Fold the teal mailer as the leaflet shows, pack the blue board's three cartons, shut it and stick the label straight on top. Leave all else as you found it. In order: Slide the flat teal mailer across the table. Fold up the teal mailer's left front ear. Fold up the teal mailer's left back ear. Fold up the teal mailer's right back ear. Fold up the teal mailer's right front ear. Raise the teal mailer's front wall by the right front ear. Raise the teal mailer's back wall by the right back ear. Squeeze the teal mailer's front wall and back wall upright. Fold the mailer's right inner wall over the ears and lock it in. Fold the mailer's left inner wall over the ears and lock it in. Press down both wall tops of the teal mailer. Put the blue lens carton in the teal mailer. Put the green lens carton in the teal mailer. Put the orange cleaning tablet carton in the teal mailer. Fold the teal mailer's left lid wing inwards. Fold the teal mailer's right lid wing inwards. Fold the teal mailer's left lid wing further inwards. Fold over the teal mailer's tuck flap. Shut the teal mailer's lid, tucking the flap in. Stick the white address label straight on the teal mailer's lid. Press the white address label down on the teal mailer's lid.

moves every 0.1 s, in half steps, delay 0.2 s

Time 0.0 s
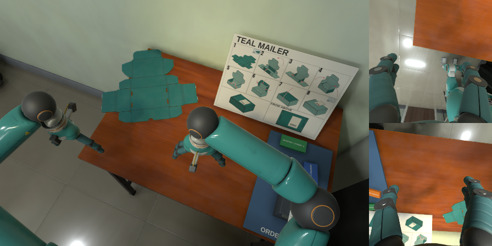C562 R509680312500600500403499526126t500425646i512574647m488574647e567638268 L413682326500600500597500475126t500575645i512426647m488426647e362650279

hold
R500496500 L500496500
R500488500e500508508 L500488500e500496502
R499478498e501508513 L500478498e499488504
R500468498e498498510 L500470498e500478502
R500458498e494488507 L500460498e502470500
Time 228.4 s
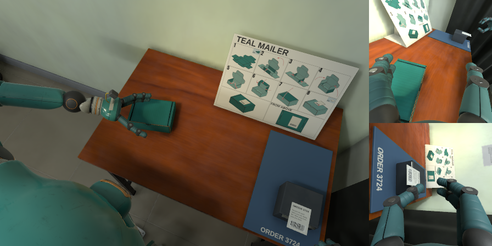C562 R589683248486522597511403523026t500478645i512521646m488521647e530666160 L465685355595532495499488401126t500582642i512420643m488420643e339645351

R488520506 Lt500490503i500506503m500506503
R477544509 Lt500483503i500513503m500512503
R466562513 Lt500486502i500512503
R461570516 Lt500495500m500508501
R468564521500498500500e481528510 Lt500502500i500506500m500506500
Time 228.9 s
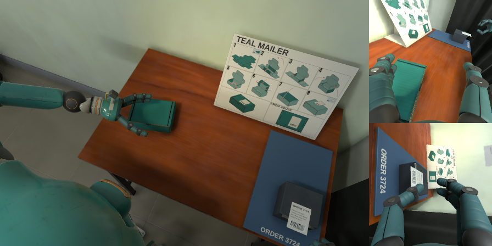C562 R586689250486522597511403523026t500478645i512521646m488521647e526670160 L465685355595532495499488401125t500570645i512428646m488428646e339645351

R484546525 Lt500502500i500505500m500505500
R500524529 Lt500499500
R510512529 Lt500497500
R514504530 Lt500497500
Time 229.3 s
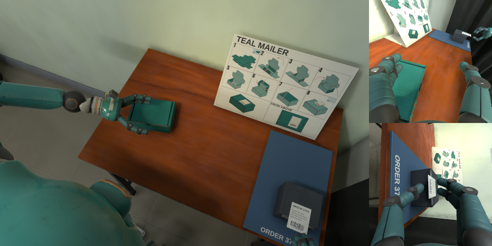C562 R580701254485522596511403523026t500478645i512521646m488521647e525676164 L465685355595532495499488401115t500569645i512436647m488436646e339645351

R513502525 Lt500497501i500504501m500504501
R509500516 Lt500498500i500501500m500500501
Li500499500m500499500
Li500498500
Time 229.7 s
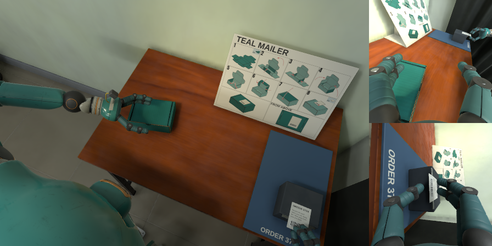C562 R583702260485522596511403524026t500478645i512521646m488521647e528677167 L465685355595532495499488401110t500565646i512438647m488438647e339645351

hold
Rt500504500i500497500m500495500
Rt500505500i500496500
Rt500505500i500496500m500494500
Rt500505500i500496500m500494500
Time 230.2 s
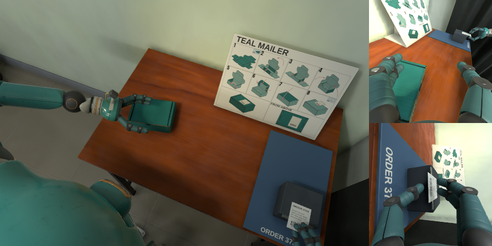C562 R583701260485522596511403524023t500480645i512520646m488519647e528677167 L465685355595532495499488401110t500564646i512437647m488437647e339645351

Rt500505500i500496500m500494500
Rt500505500i500496500m500494500
Rt500505500i500496500m500494500
Rt500505500i500496500m500494500
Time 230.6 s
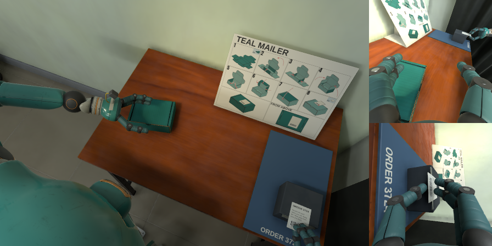C562 R583701260485522596511403524011t500486645i512515646m488512647e528677167 L465685355595532495499488401110t500564646i512437647m488437647e339645351

Rt500505500i500496500m500494499
Rt500505500i500496500m500499499
Rt500500499i500496500m500499499
Rt500499499i500496500
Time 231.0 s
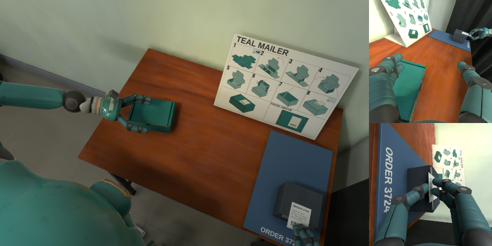C562 R583701260485522596511403524001t500491646i512510646m488508647e528677167 L465685355595532495499488401110t500564646i512437647m488437647e339645351

Ri500495500
Rt500504499i500499499m500496498
Rt500510497i500497498m500493497
Rt500514494i500494496m500490495
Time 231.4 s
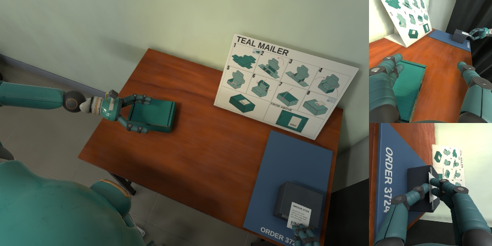C562 R583701260485522596511403524000t500490645i512506647m488508647e528677167 L465685355595532495499488401110t500564646i512437647m488437647e339645351

Ri500492496m500489495
Ri500491496
R500502500t500511495
hold
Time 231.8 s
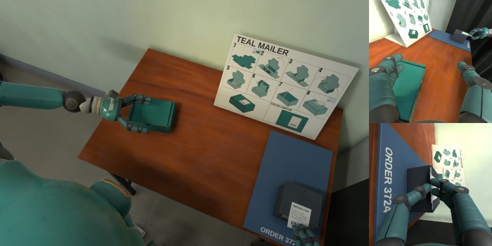C562 R583701261485522596511403524000t500494645i512507646m488508647e528677167 L465685355595532495499488401110t500564646i512437647m488437647e339645351

hold
R497484493m500489495
R493464486
R482440479i500491496e490466463
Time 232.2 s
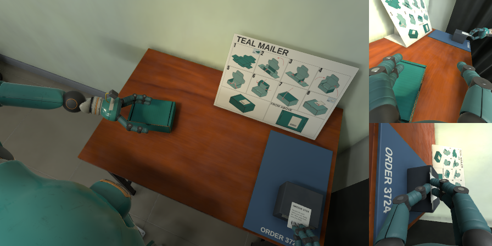C562 R583701261485522596511403523000t500494645i512507646m488508646e528676167 L465685355595532495499488401110t500564646i512437647m488437647e339645351

R470430487m500490496e487462458
R452446520498498501500e489472469
R438472554e493488486
R432486571498496501500
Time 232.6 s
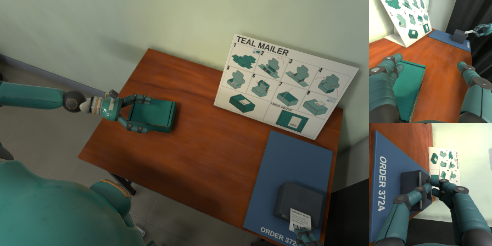C562 R578689258485522596511404524000t500494645i512507646m488507646e525670159 L465685355595532495499488401110t500564646i512437647m488437647e339645351

R430490574497496503500
R430492574497496503500
R432492573495496503500e529484509
R432492573495496503500e540476513
